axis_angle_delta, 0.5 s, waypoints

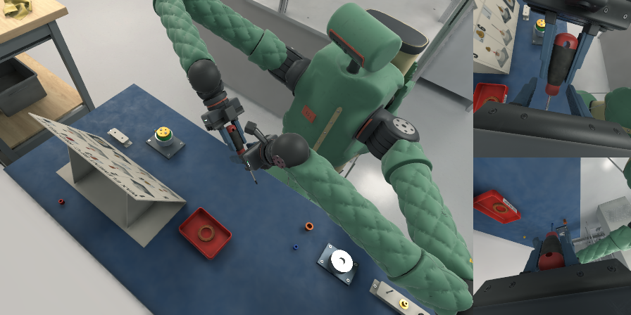R 547 -50 225, -1 70 -71, -100 -1 0, 32. L 548 -26 206, 0 -66 -75, -100 -1 0, 58. Base. Camera 936 282 900, -43 -36 -82, -73 68 8

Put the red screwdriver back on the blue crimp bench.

right position: 0.0 0.0 0.0; gripper: 0.0
left position: 0.0 0.0 0.0; rotation: 0.28 -0.58 -0.77 0.5; gripper: 0.0
base: 0.0 0.0 0.0
